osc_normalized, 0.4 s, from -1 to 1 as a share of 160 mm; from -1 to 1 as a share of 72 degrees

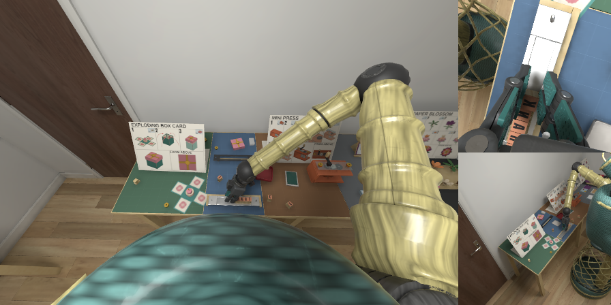R 438 1 56, -11 29 -95, 99 0 -11, 21. Base. Camera 126 1 819, 62 1 -78, 2 -100 0

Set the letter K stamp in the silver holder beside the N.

[-0.029, -0.010, -0.026, 0.003, -0.078, 0.001, 0.70, 0.000, 0.000, 0.000]
